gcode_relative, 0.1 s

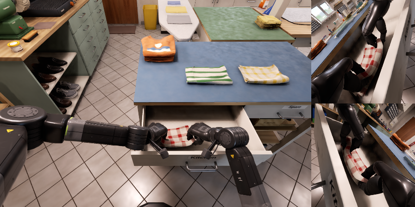R 419 -171 761, 6 5 -100, 79 61 8, 0, tips 18 41 123, 21 57 126, 4 54 124, -13 49 122, -27 51 109. L 420 -21 760, 6 -5 -100, -79 61 -7, 2, tips 19 -40 124, 22 -59 127, 4 -55 124, -13 -51 123, -28 -52 109. Base. Head 0 46. Camera 90 -1 1386, 67 0 -74, 0 -100 0

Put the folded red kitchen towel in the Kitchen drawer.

T1 G91 G1 X-0.8 Y0.3 Z0.6
T1 M100 (thumb) 0.3 -1.7 0.3
T1 M100 (middle) -0.1 1.0 0.4
T1 M100 (ring) 0.0 1.0 0.0
T1 M100 (little) -0.9 1.1 0.0
T2 G91 G1 X-1.5 Y0.0 Z-0.2 A0.0 B0.0 C0.0 S0.0
T2 M100 (thumb) 0.4 1.6 1.1
T2 M100 (index) 0.6 -1.2 0.1
T2 M100 (little) -0.1 -1.1 0.0
